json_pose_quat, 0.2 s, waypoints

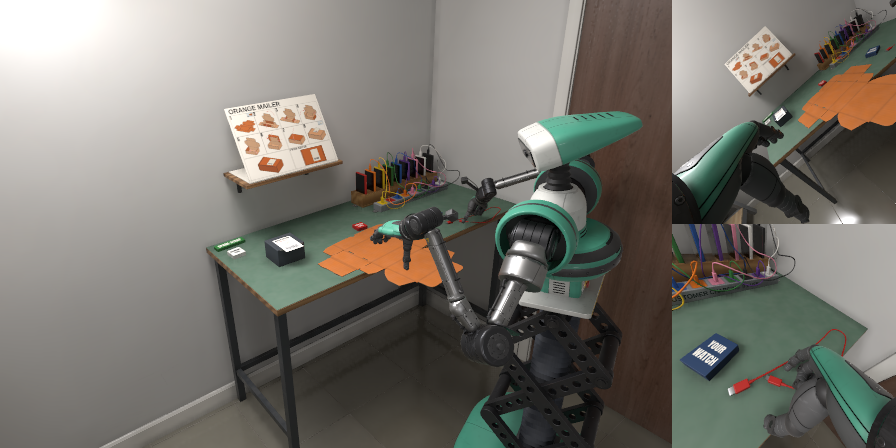R 464 -507 882, 38 17 -91, 19 -98 -10, 48, tips 15 4 124, 15 90 124, 6 44 74, -10 40 66, -21 39 60. L 370 342 1129, 24 -13 -96, -84 46 -27, 96, tips 15 12 123, 21 -106 124, 4 -106 125, -13 -107 122, -28 -104 102. Base. Camera -178 1393 1763, 52 -74 -42, -83 -56 -4
{"right": {"position": [0.464, -0.507, 0.882], "rotation": [0.068, -0.973, -0.086, -0.203], "gripper": 0.048, "thumb": [0.015, 0.004, 0.124], "index": [0.015, 0.090, 0.124], "middle": [0.006, 0.044, 0.074], "ring": [-0.010, 0.040, 0.066], "little": [-0.021, 0.039, 0.060]}, "left": {"position": [0.370, 0.342, 1.129], "rotation": [0.069, -0.505, 0.852, -0.118], "gripper": 0.096, "thumb": [0.015, 0.012, 0.123], "index": [0.021, -0.106, 0.124], "middle": [0.004, -0.106, 0.125], "ring": [-0.013, -0.107, 0.122], "little": [-0.028, -0.104, 0.102]}, "base": [0.000, 0.000, 0.000]}

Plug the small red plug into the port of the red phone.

{"right": {"position": [0.473, -0.497, 0.877], "rotation": [0.090, -0.971, -0.088, -0.203], "index": [0.015, 0.089, 0.123], "ring": [-0.010, 0.041, 0.066], "little": [-0.021, 0.039, 0.059]}}
